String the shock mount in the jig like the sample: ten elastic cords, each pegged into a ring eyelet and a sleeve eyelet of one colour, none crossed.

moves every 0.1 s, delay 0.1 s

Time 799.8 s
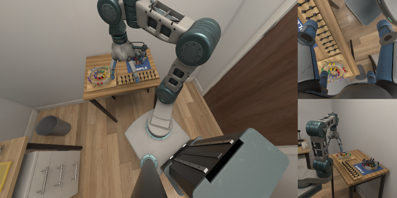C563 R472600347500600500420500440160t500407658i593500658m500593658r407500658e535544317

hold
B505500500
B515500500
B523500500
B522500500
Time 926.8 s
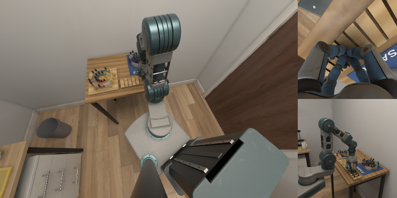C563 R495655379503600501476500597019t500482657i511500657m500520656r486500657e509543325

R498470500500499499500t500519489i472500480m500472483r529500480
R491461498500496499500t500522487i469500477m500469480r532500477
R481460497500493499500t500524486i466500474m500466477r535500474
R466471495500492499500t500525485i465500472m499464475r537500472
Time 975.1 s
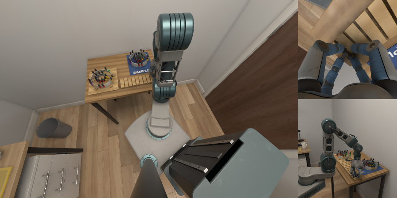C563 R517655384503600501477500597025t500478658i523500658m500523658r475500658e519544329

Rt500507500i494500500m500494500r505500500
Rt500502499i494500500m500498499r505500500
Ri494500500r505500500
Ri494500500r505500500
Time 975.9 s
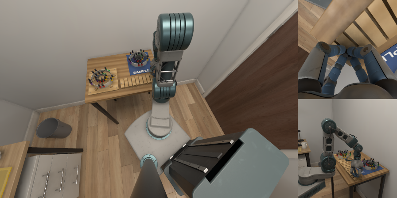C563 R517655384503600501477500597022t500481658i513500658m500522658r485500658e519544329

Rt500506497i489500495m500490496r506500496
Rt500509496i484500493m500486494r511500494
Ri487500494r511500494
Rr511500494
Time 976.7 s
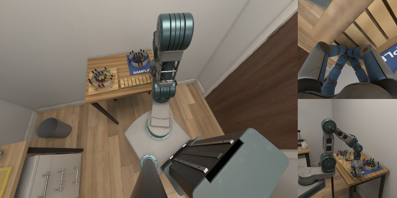C563 R517653384503600501476500597019t500482657i511500657m500520658r487500657e519544326

R489458500500484499500t500521488i470500479m500469481r529500480e506500474
R476460500500473499500t500523486i467500475m500466477r532500476
R461472500500468499500t500526484i464500472m500463474r536500473
R449487500500467499500t500527483i463500470m500462472r537500471
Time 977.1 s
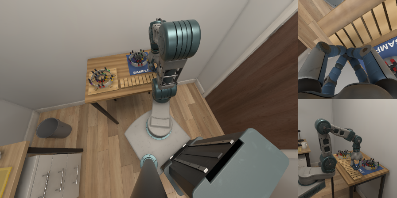C563 R507637384504600503445500583017t500482657i510500657m500519657r487500657e519544318

R443497501500467499500
R443500501500468500500
R443500500501468500500
R444500500501468500500
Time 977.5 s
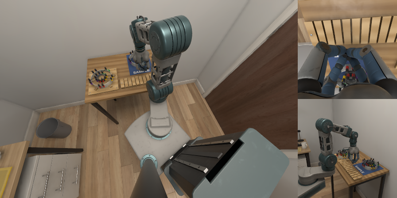C563 R483636385503600505412500547017t500483657i509500657m500519657r487500657e513543323

R444500500501468500500
R444500500501467501500
R444500500501467501500
R444500501501468500500
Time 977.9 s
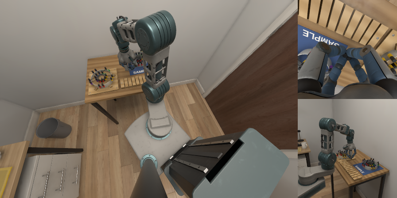C563 R461636385501600507400500506017t500483657i509500657m500519657r487500657e505544328

R444500501501468500500
R444500500501468501500
R445499500501468502500
R445500501501469501500
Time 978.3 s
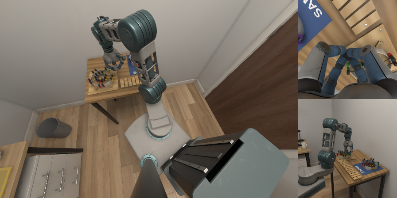C563 R437636385497600507409500459017t500483657i509500657m500519657r487500657e491546334

R450503501501472501500
R458507500501475501500
R474513500501482501500i464499470r537499470
R488519501500489501500i464499470r537499470
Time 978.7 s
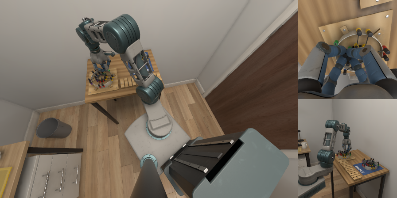C563 R417638385494600506433501426017t500483657i509500657m500519657r487500657e477551339

R497514501500495501500i464499470r537499470
Ri464499471r537499470
Ri464499471r537499470
Ri464499471r537499470
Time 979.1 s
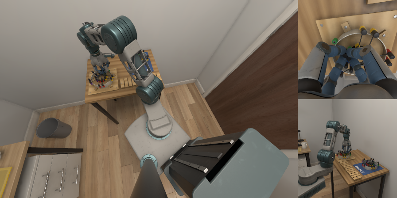C563 R415643385493600506438500422017t500483657i509500657m500519657r487500657e474553341

R500500500i464499471r537499470
R500501499i464499471r537499470
R500503499i464498471r537498470
R500504500i464498471r537498470
R500505500i464498471r537498470
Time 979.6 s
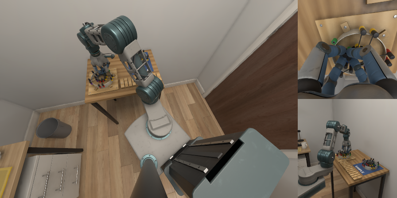C563 R415643385493600506438500422017t500483657i509500657m500519657r487500657e474553341

R500505500i464498471r537498470
R500506500i464498471r537498470
R501506500i464498471r537498470
Ri464498471r537498470
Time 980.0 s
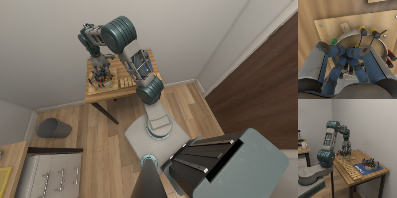C563 R415645385492600506438500422017t500482657i509500657m500518657r487500657e473553342

Ri464498471r537498470
Ri464498471m500463473r537498470
Ri464498471r537498470
R500504500t500528482i463498469m500461471r539498468
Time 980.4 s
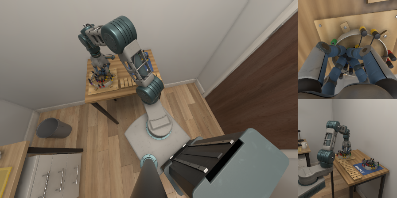C563 R415645385492599506438500422017t500482657i509500657m500518657r487500657e474553342

R500501500t500529480i461498467m500460469r540498466
R501498500i461498467m500459469r541498465
R502498499i461498467r541498466
R502500499t500529481i461498467r541498465
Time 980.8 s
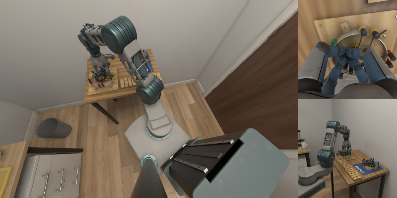C563 R415644385493600506438500422017t500483657i509500657m500518657r487500657e474553341

R501504499i461498467r541498465
R500506500i461498467r541498465
R501505500i461498467r541498465
Ri461497467r541498465
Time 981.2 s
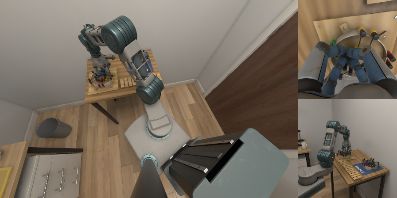C563 R415645384493600506438500422017t500483657i509500657m500518657r487500657e474553341

Ri461497467r541498465
Ri461497467r541498465
Ri461497467r541497465
R500505500i462497467r541497465
R500508500i462497467r541497465
R500509500i462497467r541497465
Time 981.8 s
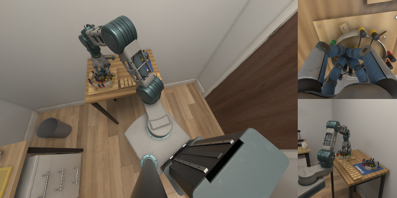C563 R415646384492600506438500422017t500483657i509500657m500518657r487500657e474553342

R500510500i462497467m499460469r541497464
R500512500i462497467m499460469r541497464
R501513500i460500465m500459468r540500466
R501513500
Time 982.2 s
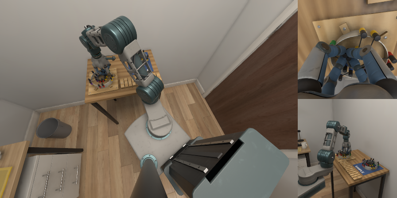C563 R415647385492599506438500422017t500483657i509500656m500518656r487500657e473553342

hold
hold
R501510500
R501505500t500525485i466500472m500465476r535500473
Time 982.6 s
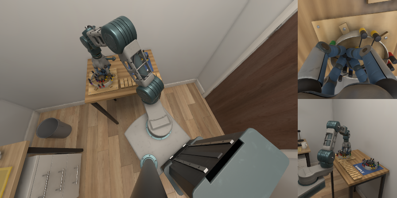C563 R415647385491599506438499422017t500483657i508500656m500518656r487500657e473553342

R501501500t500520489i473500480m500472483r528500481
R501500499t500514493i480500487m500479489r521500487
Rt500511495i485500491m500484492r516500491
Rt500509496i488500493m500487494r513500493
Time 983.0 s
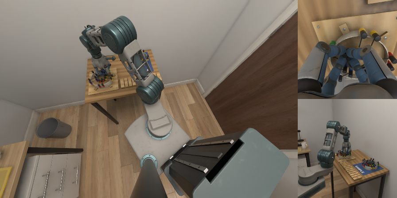C563 R415647384492600506438500422018t500482657i509500657m500519657r486500657e474553342

Rt500508497i490500495m500490496r511500495
Rt500506498i493500496m500492497r509500496
R501498500i494500497m500493497r508500497
R501495500t500505498r507500497
R501491500i495500497m500493497
